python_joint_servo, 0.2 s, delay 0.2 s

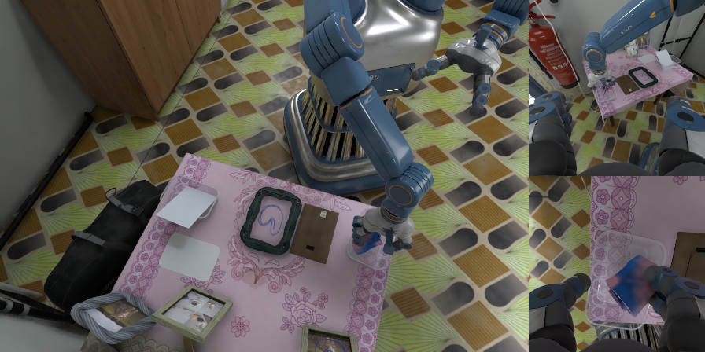R joints 13 77 25 59 112 -52 -25, 645 -166 76, 17 -11 -98, -48 -88 1, 65, tips 0 -43 116, 15 41 117, -15 48 114. L joints -16 25 -15 142 -57 -45 96, 420 7 327, 52 -73 -44, -81 -59 2, 115, tips 0 72 116, 15 -71 117, -15 -71 117. Torso joints 7. Camera 872 -447 909, -49 4 -87, 18 98 -6
right.servo_j([0.231, 1.348, 0.429, 1.034, 1.946, -0.907, -0.436])
right.gripper.move(0.065)
right.move_thumb(0.000, -0.043, 0.116)
right.move_index(0.015, 0.041, 0.117)
right.move_middle(-0.015, 0.048, 0.114)
left.servo_j([-0.276, 0.433, -0.267, 2.481, -1.001, -0.777, 1.678])
left.gripper.move(0.115)
left.move_thumb(0.000, 0.072, 0.116)
left.move_index(0.015, -0.071, 0.117)
left.move_middle(-0.015, -0.071, 0.117)
torso.move(0.007)

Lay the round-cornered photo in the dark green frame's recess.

right.servo_j([0.230, 1.338, 0.433, 1.038, 1.950, -0.914, -0.439])
right.gripper.move(0.063)
right.move_index(0.015, 0.042, 0.117)
right.move_middle(-0.015, 0.043, 0.117)
